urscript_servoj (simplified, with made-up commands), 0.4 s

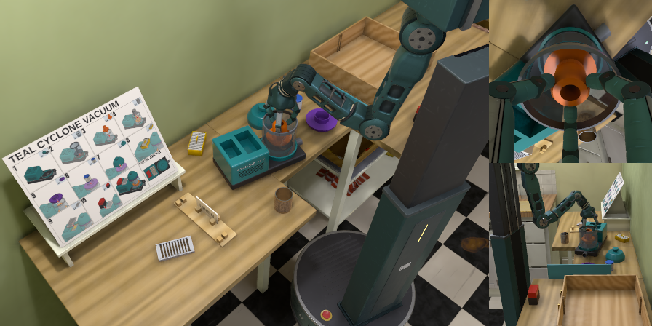R joints -47 2 122 -15 -86 -160, 339 234 1011, -1 0 -100, -92 -39 0, 44, tips 0 -31 152, 26 15 152, -26 15 152. Torso joints 833. Base. Camera -628 832 2096, 59 -28 -75, -43 -90 0
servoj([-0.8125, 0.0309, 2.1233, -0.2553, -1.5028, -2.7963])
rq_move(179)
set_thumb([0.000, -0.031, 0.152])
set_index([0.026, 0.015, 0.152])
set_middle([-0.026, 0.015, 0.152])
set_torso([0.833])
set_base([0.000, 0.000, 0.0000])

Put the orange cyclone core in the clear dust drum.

servoj([-0.8126, 0.0371, 2.1344, -0.2551, -1.5196, -2.8008])
rq_move(173)
set_thumb([0.000, -0.032, 0.152])
set_index([0.027, 0.016, 0.152])
set_middle([-0.027, 0.016, 0.152])
set_base([0.000, 0.000, 0.0005])
